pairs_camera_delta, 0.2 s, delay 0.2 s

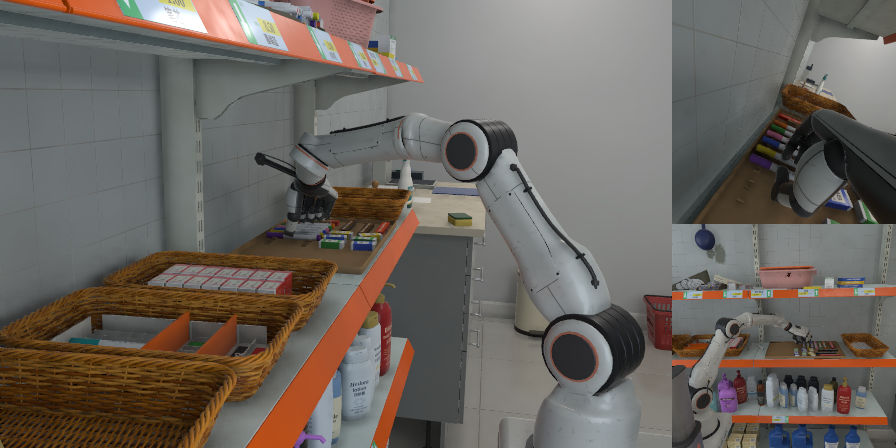R -108 18 1633, -26 86 43, 21 -38 90, 3, tips 24 49 155, 26 85 157, 9 62 105, -14 57 94, -30 55 85. Base. Camera 357, 1 -98 -19

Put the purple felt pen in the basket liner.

position x=-1 y=+11 z=+2 thumb thumb_x=+0 thumb_y=+0 thumb_z=+0 index index_x=+0 index_y=+0 index_z=+0 middle middle_x=+0 middle_y=+0 middle_z=+0 ring ring_x=+0 ring_y=+0 ring_z=+0 little little_x=+0 little_y=+1 little_z=-1
